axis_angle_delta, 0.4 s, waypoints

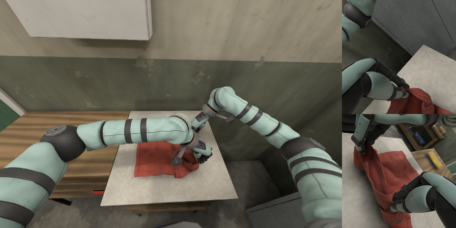R 469 -212 84, 1 -3 -100, -14 99 -3, 0, tips 11 36 105, 19 43 106, 4 44 106. L 345 -185 84, -1 -3 -100, 20 98 -3, 0, tips 13 -35 106, 19 -43 106, 2 -40 105. Base. Head -12 33. Camera 172 -20 511, 71 -17 -68, -20 -98 3

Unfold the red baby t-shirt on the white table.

right position: -0.8 -2.2 -1.8; rotation: -0.11 0.07 -0.99 1.9; thumb: 0.4 2.7 -1.2; index: -0.3 -1.5 -0.8; middle: 0.0 -0.9 -0.5
left position: -0.7 -1.8 -1.8; rotation: -0.07 0.00 -1.00 2.0; gripper: 0.0; thumb: 0.3 -2.7 -1.2; index: -0.4 1.8 -0.8; middle: 0.2 0.7 -0.3
base: 0.0 0.0 0.0
